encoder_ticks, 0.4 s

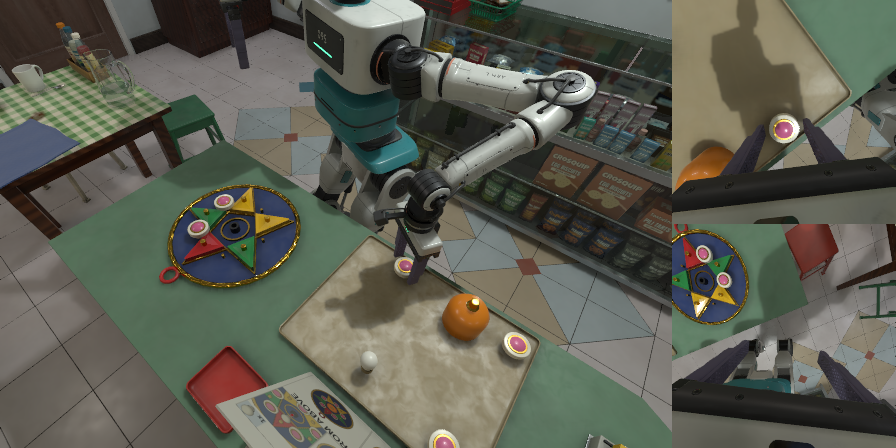R joints 121 39 -82 113 -56 104 -90, 332 -138 321, 0 0 -100, -17 -99 0, 128. L joints 73 120 -94 125 86 -71 -7, 199 512 37, -1 0 -100, -22 -98 0, 70. Torso joints 356. Base. Camera 569 815 731, -32 -55 -77, -87 49 1
3428,2489,1112,3330,1411,3233,1019,128,2882,3413,979,3471,3029,1246,1968,70,356,0,0,2048

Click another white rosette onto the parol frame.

3428,2489,1112,3330,1411,3234,1020,128,2882,3413,979,3471,3029,1246,1968,29,356,0,0,2048
